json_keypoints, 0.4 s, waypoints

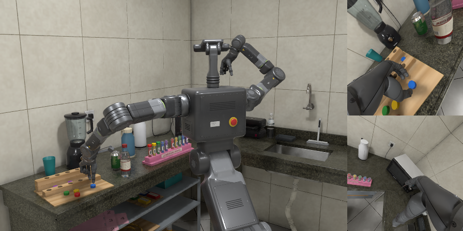R 389 -328 540, 0 0 -100, 100 0 0, 96, tips 15 -12 123, 21 106 124, 4 106 125, -13 107 122, -28 104 102. L 195 583 55, 0 -1 -100, -100 -2 0, 34, tips 15 -22 125, 24 -71 125, 7 -71 126, -10 -41 66, -21 -40 59. Base. Camera -1383 805 681, 90 -39 -19, -40 -92 -1
{"right": {"points": [389.6, -327.5, 660.2, 331.4, -327.7, 540.3, 447.4, -327.6, 540.1], "thumb": [15.0, -12.0, 123.1], "index": [21.1, 105.6, 124.2], "middle": [4.0, 106.3, 125.3], "ring": [-12.5, 106.7, 121.6], "little": [-28.1, 104.4, 102.2]}, "left": {"points": [195.2, 583.9, 174.7, 168.3, 582.3, 54.7, 222.1, 583.4, 54.7], "thumb": [15.3, -22.3, 124.6], "index": [23.6, -71.2, 125.3], "middle": [6.7, -71.2, 125.6], "ring": [-9.9, -40.6, 66.2], "little": [-21.0, -39.5, 59.3]}, "base": [0.0, 0.0, 0.000]}

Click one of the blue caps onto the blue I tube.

{"right": {"points": [389.8, -327.5, 660.1, 331.6, -327.7, 540.2, 447.6, -327.6, 540.0]}, "left": {"points": [196.8, 582.3, 175.0, 169.9, 580.8, 55.1, 223.7, 581.9, 55.0], "thumb": [15.4, -22.2, 124.6], "index": [23.6, -71.7, 125.3], "ring": [-9.9, -40.6, 66.3], "little": [-20.8, -39.5, 59.2]}, "base": [-0.1, 0.1, 0.000]}
